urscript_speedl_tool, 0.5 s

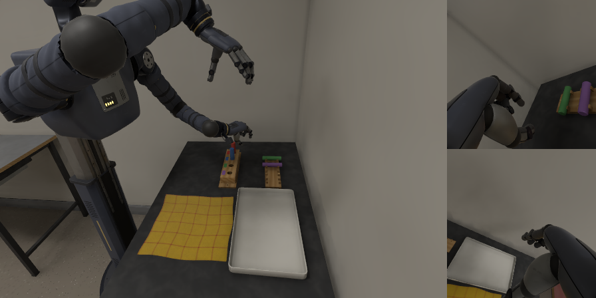R 7 161 674, 0 100 0, 95 0 -32, 96, tips 15 -12 123, 21 106 124, 4 106 125, -13 107 122, -28 104 102. L 73 532 990, 35 86 38, -77 49 -40, 21, tips 15 -22 124, 16 -72 126, 6 -44 74, -10 -40 66, -21 -39 59. Camera 685, -3 50 86, 100 7 0

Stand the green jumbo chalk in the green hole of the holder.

speedl(in_tool([0.000, 0.000, 0.000, 0.00, 0.00, 0.00]), a=5) # right
rq_move(0) # right
set_thumb([0.000, 0.000, 0.000]) # right
set_index([0.000, 0.000, 0.000]) # right
set_middle([0.000, 0.000, 0.000]) # right
set_ring([0.000, 0.000, 0.000]) # right
set_little([0.000, 0.000, 0.000]) # right
speedl(in_tool([0.046, -0.066, 0.084, -0.42, 0.35, -1.16]), a=5) # left
rq_move(198) # left
set_thumb([0.000, 0.000, 0.000]) # left
set_index([0.000, 0.000, 0.000]) # left
set_middle([0.000, 0.000, 0.000]) # left
set_ring([0.000, 0.000, 0.000]) # left
set_little([0.000, 0.000, 0.000]) # left
